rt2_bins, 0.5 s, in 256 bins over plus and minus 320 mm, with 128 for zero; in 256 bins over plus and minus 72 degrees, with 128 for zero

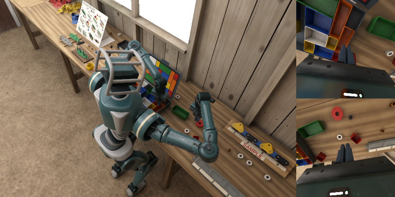R 349 -320 180, 0 -1 -100, 1 -100 1, 4. L 311 -35 106, 0 0 -100, 20 -98 0, 3. Base. Camera -382 -656 1274, 44 46 -77, 73 -68 1

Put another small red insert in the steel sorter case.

0 128 128 128 128 128 128 239 97 101 119 128 128 160 240 128 128 128
